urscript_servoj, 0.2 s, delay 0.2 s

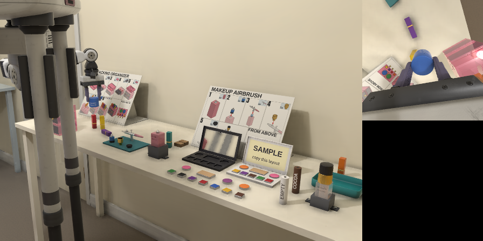R joints -35 88 84 107 90 96 -99, 702 -155 975, 0 -2 -100, -45 89 -2, 49. Torso joints 685. Base. Camera -1147 -452 1364, 96 -8 -27, -8 -100 1
servoj([-0.6075, 1.5354, 1.4579, 1.8603, 1.5676, 1.6729, -1.7209])
rq_move(142)
set_torso([0.685])
set_base([0.000, 0.000, 0.0000])

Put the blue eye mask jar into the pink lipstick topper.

servoj([-0.8155, 1.5744, 1.4040, 1.9000, 1.5110, 1.7124, -1.7563])
rq_move(165)
set_base([0.000, 0.000, 0.0002])
